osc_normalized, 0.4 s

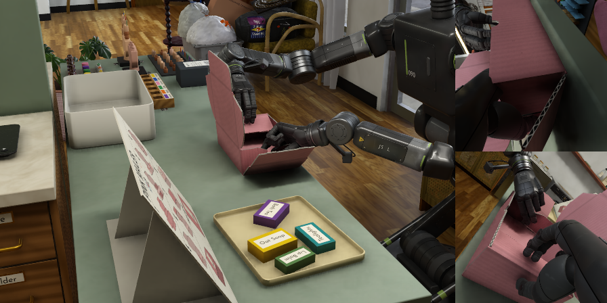R 602 -92 68, 6 36 -93, 2 93 36, 32, tips 15 23 124, 24 70 125, 7 70 125, -10 40 66, -22 39 59. L 621 126 34, 83 -5 -55, -2 99 -12, 0, tips 12 -41 124, 25 -51 126, 4 -54 125, -10 -43 56, -22 -42 51. Base. Camera 1069 1411 636, -24 -89 -39, -96 27 -3

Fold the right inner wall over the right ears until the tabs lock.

[0.014, 0.015, -0.085, -0.382, -0.202, -0.052, 0.37, -0.007, 0.004, 0.000, 0.000, 0.000, 0.000, 0.000, 0.000, 0.000, 0.000, 0.000, 0.000, 0.000, 0.000, 0.000, 0.002, 0.001, -0.002, -0.003, 0.011, -0.001, 1.00, 0.000, 0.000, 0.000, 0.000, 0.000, 0.000, 0.000, 0.000, 0.000, 0.000, 0.000, 0.000, 0.000, 0.000, 0.000, 0.000, 0.000, 0.000]
